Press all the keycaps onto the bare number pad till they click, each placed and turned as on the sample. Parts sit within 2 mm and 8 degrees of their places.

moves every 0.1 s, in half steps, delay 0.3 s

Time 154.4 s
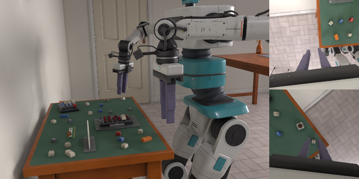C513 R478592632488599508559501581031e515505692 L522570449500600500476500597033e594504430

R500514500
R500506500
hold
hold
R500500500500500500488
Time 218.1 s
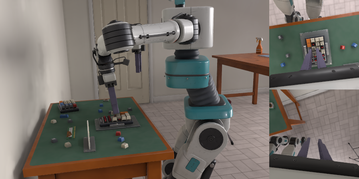C513 R504570682500600500525500597033e575505706 L476589533514599502518500402016e486508460

hold
hold
hold
hold
hold
L498500499499500502500
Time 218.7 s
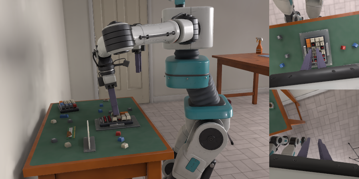C513 R504570682500600500525500597033e575505706 L476590533514599502518500402016e486508460

L490494497497500514500
L481490497495500527500
L486492497495500522500
hold
hold
L500500500500500500478
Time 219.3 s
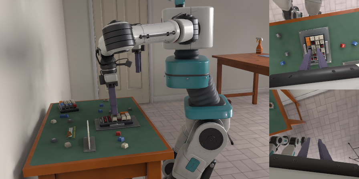C513 R504570682500600500525500597033e575505706 L474589533504600501518500402022e487507460

hold
hold
hold
hold
hold
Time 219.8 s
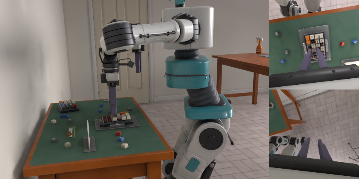C513 R504570682500600500525500597033e575505706 L473589532500600500518500402012e487507460

hold
L500506500
L500510500
L502514501
L500516500
L500518500
L500522500
